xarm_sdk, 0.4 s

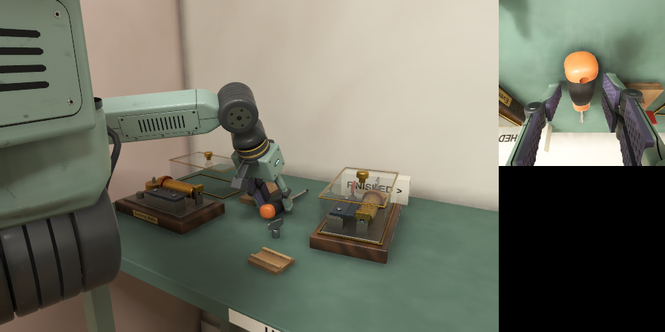R 748 32 852, 49 -5 -87, 11 99 0, 50. Base. Camera 80 -282 1143, 84 47 -28, 48 -88 -3
arm.set_servo_cartesian([748.1, 32.4, 851.9, 180.0, 29.8, 173.7])
arm.set_gripper_position(355)
base.move(0.0, 0.0, 0.0)

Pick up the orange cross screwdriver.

arm.set_servo_cartesian([748.0, 31.7, 847.2, 180.0, 29.8, 173.7])
arm.set_gripper_position(72)
